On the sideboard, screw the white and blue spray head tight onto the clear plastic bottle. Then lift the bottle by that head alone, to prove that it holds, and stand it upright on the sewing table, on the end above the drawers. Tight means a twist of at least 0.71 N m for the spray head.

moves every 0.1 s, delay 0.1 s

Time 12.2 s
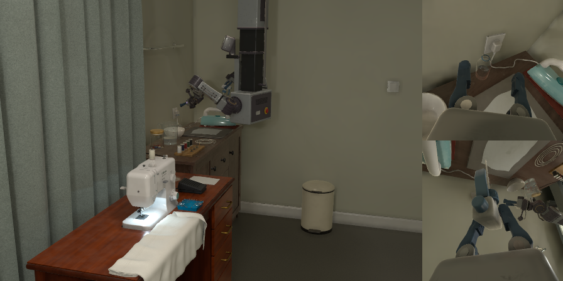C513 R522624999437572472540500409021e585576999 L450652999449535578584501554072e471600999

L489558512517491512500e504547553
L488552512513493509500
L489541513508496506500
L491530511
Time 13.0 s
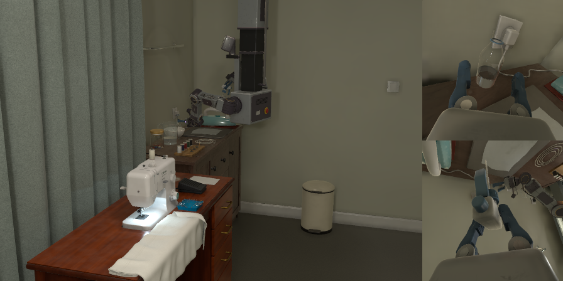C513 R522624999437572472540500409021e585576999 L444680999436507576576500564072e473624999

hold
hold
L494502506
L488504512
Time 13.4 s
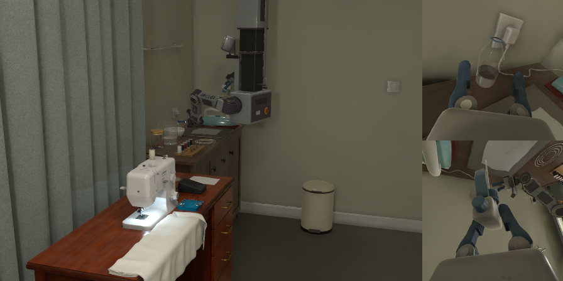C513 R522624999437572472540500409021e585576999 L443680999436507576577500564072e473624999

L480508521500501500500
L476511527
L474512528
L477511526
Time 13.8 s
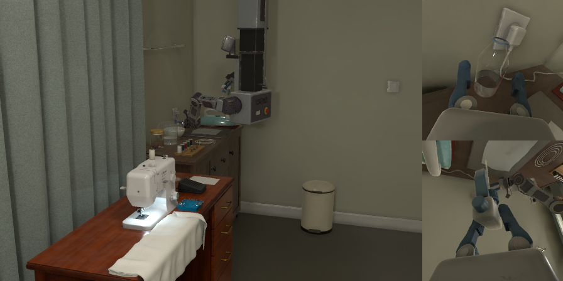C513 R522624999437572472540500408021e585576999 L437683999436507577577500564072e474630999

L483508519
L489505513
hold
hold
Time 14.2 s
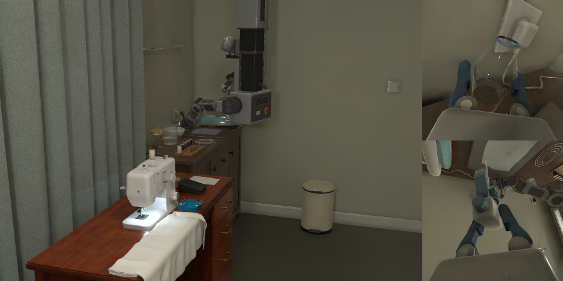C513 R522624999437572472540500409021e585576999 L431686999437507577577500564072e477640999

L499500500
L499500500500500500460
L499500500500500500460
L500500500500500500460
hold
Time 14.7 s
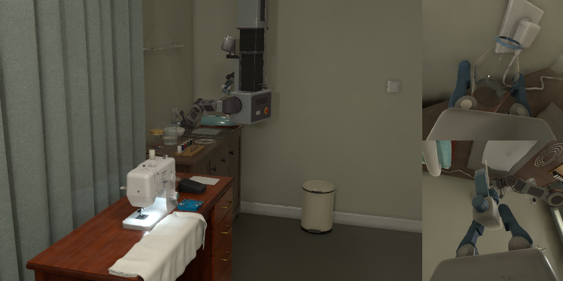C513 R522624999437572472540500409021e585576999 L430686999436507577577500564072e477641999

L500500500500500500460
L500500500500500500490
L500500500500500500490
L500500500500500500490
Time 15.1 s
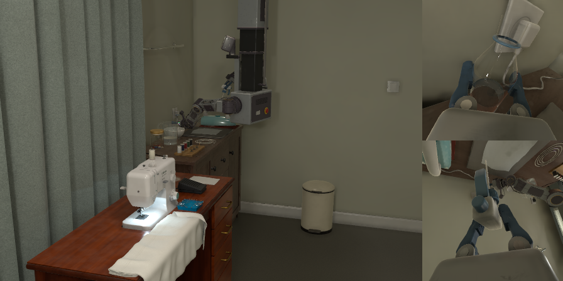C513 R522624999437572472540500409021e585576999 L431686999437507577577500564062e477641999

hold
hold
hold
hold
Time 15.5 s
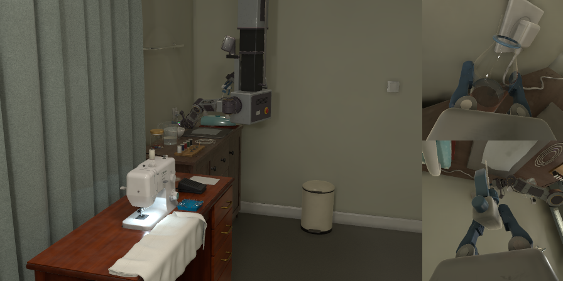C513 R522624999437572472540500409021e585576999 L431686999436507577577500564062e477641999

L501494500
L502487499
L506476497500501500500e494472495
L512470496500503500500e494464493
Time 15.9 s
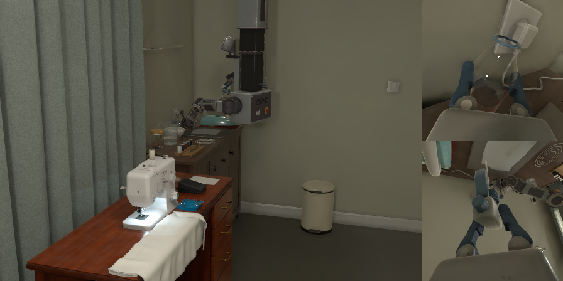C513 R522624999437572472540500409021e585576999 L431684999436507577577500564062e477639999

L526469496500507500500e496458492
L539473496500511500500
L553480497500515500500
L561486497500518500500
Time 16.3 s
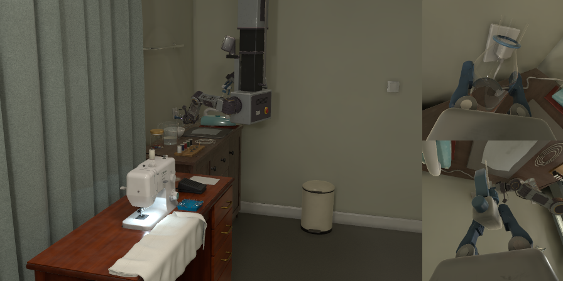C513 R522624999437572472540500409021e585576999 L438675999442507581581500559062e475626999

L566490497500520500500
L568493497500521500500e518474509
L569495497501521500500e522478513
L569497497500521500500
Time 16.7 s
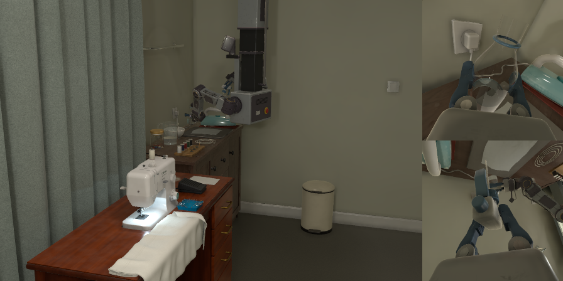C513 R522624999437572472540500409021e585576999 L460670999460508591592500540062e478615999

L569499497500521500500e515494511
L569500496500521500500e506503507
L569501497501521499500e500511505
L565502496501520499500e499514505
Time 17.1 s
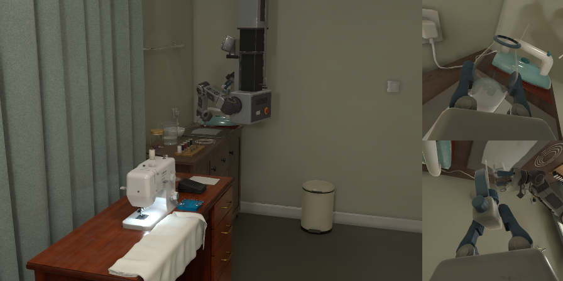C513 R522624999437572472540500409021e585576999 L484670999483508598599500517062e484612999

L554502497501517500500e498515504
L541502497501513500500e495514501
L524501499501508500500
L512501500
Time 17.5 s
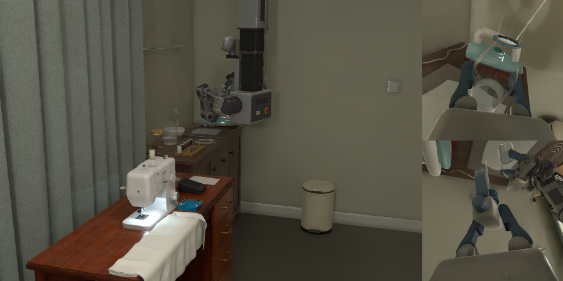C513 R522624999437572472540500409021e585576999 L503670999503508600600500497062e483616999

L504500500
hold
hold
L500500500
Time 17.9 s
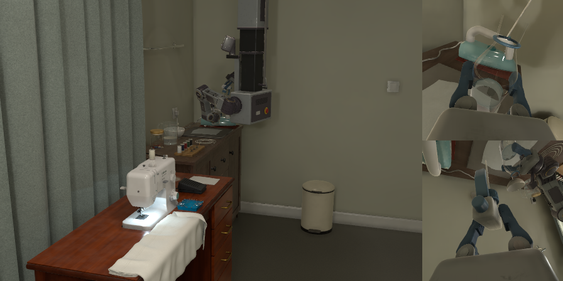C513 R522624999437572472540500409021e585576999 L506671999507507600600500493062e483617999

hold
B500501501
B500501507
B500502518
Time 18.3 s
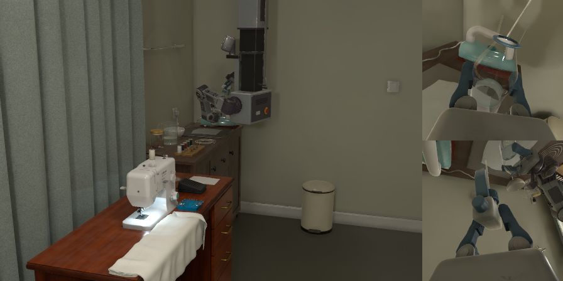C513 R522624999437572472540500409021e584576999 L506671999506507600600500494062e483617999

B500504532
B500506546
B500507557
B501507566
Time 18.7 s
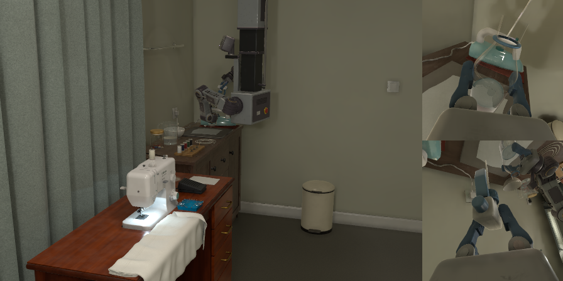C513 R512624999439572467548500412021e577576999 L498671999498507600600500502062e481617999

B500508572
B499509577
B499509579
B500509578
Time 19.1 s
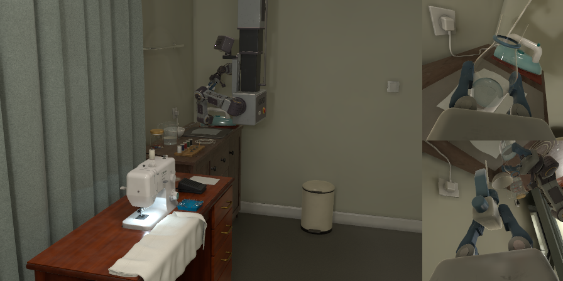C513 R489624999447572455565500424021e559576999 L481671999478507597598500522062e481617999

B500508574
B500508568
B500507560
B500506550
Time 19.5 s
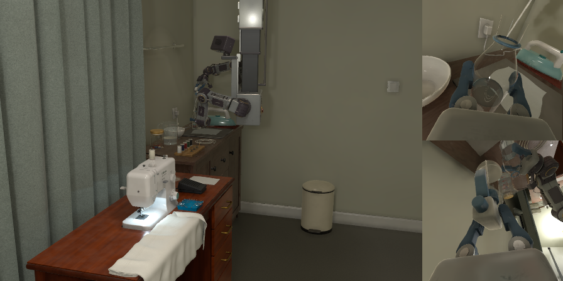C513 R469624999458572445580500440021e540576999 L468671999458507590591500542062e485617999

B500504538
B500503525
B501501512
hold
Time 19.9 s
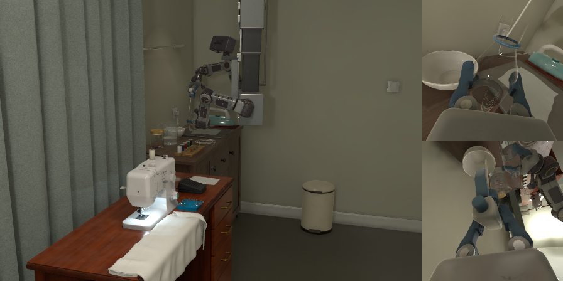C513 R460624999465572440586500449021e531576999 L462671999447507585585500553062e490617999

hold
hold
hold
hold
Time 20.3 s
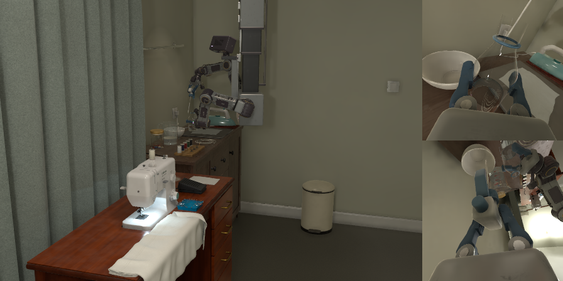C513 R460624999465572440586500450021e530576999 L462671999447507584585500553062e490617999

hold
R501498496502496500500 L500506500
R501496491505491501500 L500513501
R503494484510482502500e497501499 L499524502
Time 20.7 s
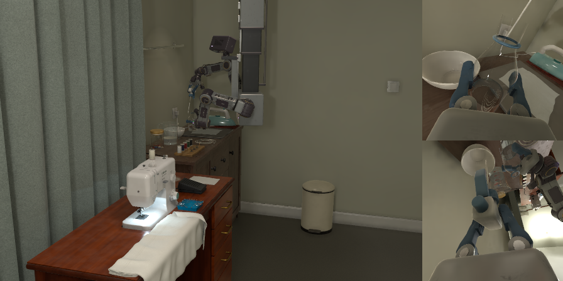C513 R460624999466572440587500450021e530576999 L462671999447507584585500553062e490618999

R504492477514475502500e496502501 L499531502e493536499
R505491472515469502500e493504503 L500533502e494538497
R505491470515466502500e487507504 L500529501
R505493469514464502500e482510506 L500520500
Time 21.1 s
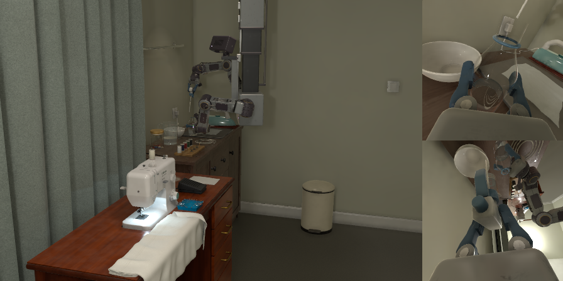C513 R461621999480580444597507475021e529576999 L462680999447507584585500553062e488628999

R505495469513463501500 L500512500
R505497468511462500500
R505499468509462499500
R505502469506461498500
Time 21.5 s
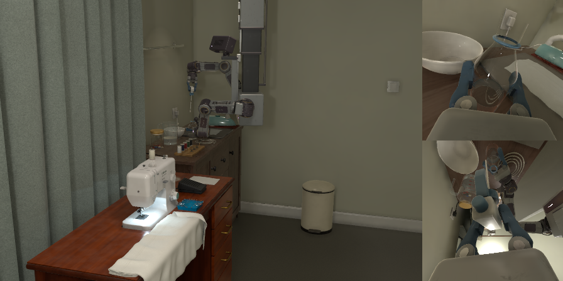C513 R463619999502589454597509521021e521581999 L462686999447507584585500553062e487634999

R506504470504462497500 L500500500500501500500
R506506472503464496500
R505508475502468496500e478514486
R503511482501475496500e485508486
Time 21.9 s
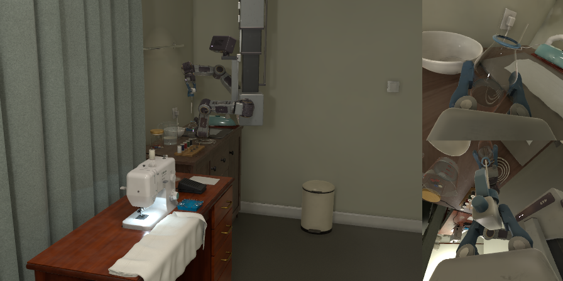C513 R465620999523591466578503562021e510589999 L462686999447507585585500553062e487634999

R502514489500483497500e492503488
R501517495500489499500e496500492
R501521498500492500500e497500493
R500526500500491501500
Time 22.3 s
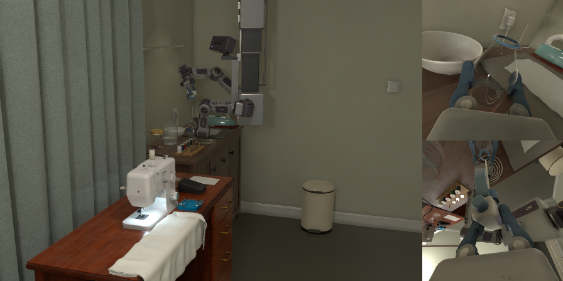C513 R466625999534590474561500580021e505591999 L462686999447507585585500553062e487634999

R500531501500490500500
R500537501500487500500
R501541500500485500500e492504480
R501546500500483500500e492503472
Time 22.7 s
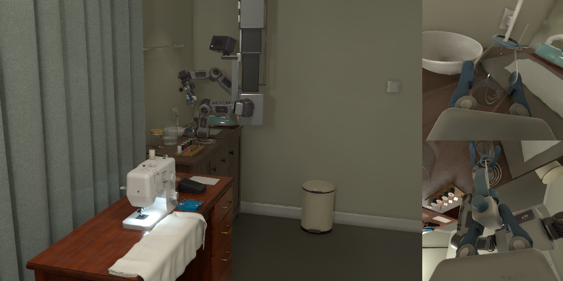C513 R466635999537590478551500586021e503593999 L462686999447507585585500553062e487634999

R501546501500483500500e494502467
R500541502501484501500e494502467
R500533502501487501500e496503471
R499521501501491501500e498502479
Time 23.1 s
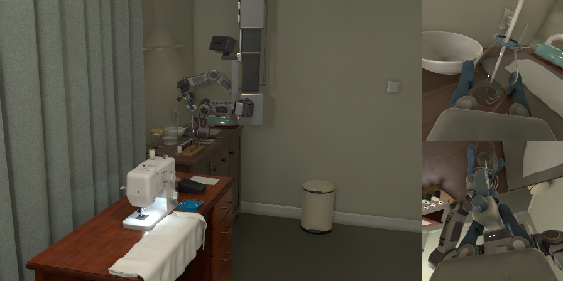C513 R466651999541590486532500595021e500594999 L462686999447507585585500553062e487634999

R499512500
hold
hold
hold
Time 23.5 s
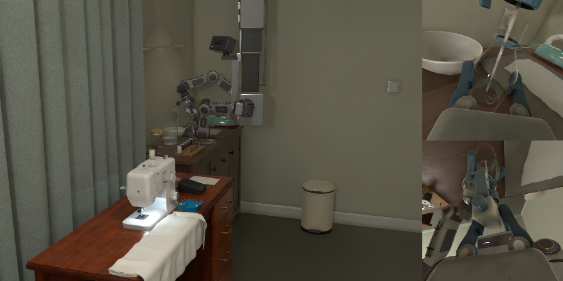C513 R466657999541590490525500597021e499595999 L462686999447507585585500553062e487634999

hold
R501500500
R502501500
R502503500
R501505500e503497496
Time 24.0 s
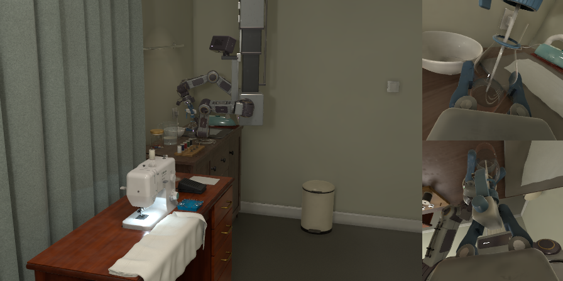C513 R466657999541591490525500597021e500594999 L462686999448507585585500553062e487634999

R500506500e502498495
R500507500e502499495
R500507500e500500494
R500507500
